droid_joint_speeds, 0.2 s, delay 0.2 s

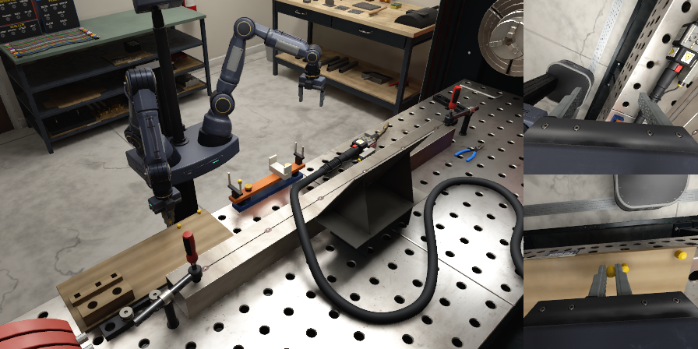R joints -19 36 -43 117 8 32 -24, 357 -295 912, 1 1 -100, -1 100 1, 14. L joints 58 7 16 90 -19 72 -107, 275 529 1101, 0 0 -100, 94 35 0, 92. Torso joints 557. Base. Camera 1516 -765 1988, -63 50 -59, 64 77 -2

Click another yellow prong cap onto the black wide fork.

[-0.80, 0.02, -0.19, -0.07, 0.08, 0.36, 0.53, 1.00, 0.00, 0.00, 0.00, 0.00, 0.00, 0.00, 0.00, 0.16, -0.002, 0.000, 0.000, 0.00]
